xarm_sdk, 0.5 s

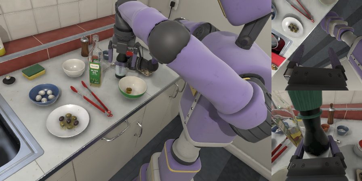R 306 -444 129, 91 -37 -17, -38 -93 1, 62. L 310 -136 337, -1 0 -100, -99 17 1, 68. Camera 334 401 706, -12 -72 -68, -99 4 14
right.set_servo_cartesian([305.7, -444.1, 128.5, 176.4, -80.2, -18.4])
right.set_gripper_position(769)
left.set_servo_cartesian([309.6, -135.6, 337.0, 179.6, -0.3, -99.7])
left.set_gripper_position(850)

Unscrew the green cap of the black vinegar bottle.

right.set_servo_cartesian([305.3, -443.4, 107.0, 176.3, -79.8, -18.6])
right.set_gripper_position(643)
left.set_servo_cartesian([309.1, -135.2, 337.1, 179.7, -0.4, -99.7])
